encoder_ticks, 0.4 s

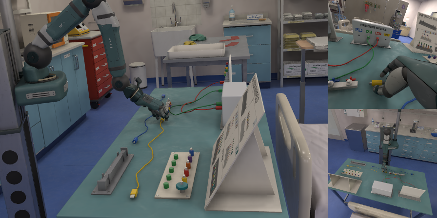R joints 17 45 130 -40 42, 540 -110 21, 36 31 -88, 66 -75 0, 17, tips 15 24 124, 15 70 126, 6 43 74. Torso joints 699. Base. Camera 262 -1720 554, 17 94 -29, 98 -20 -8
2239,2558,3526,1592,2523,17,15,24,124,15,70,126,6,43,74,699,0,0,2048

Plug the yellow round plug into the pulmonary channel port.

2240,2574,3519,1582,2523,13,15,29,124,15,64,126,6,43,74,699,0,0,2048
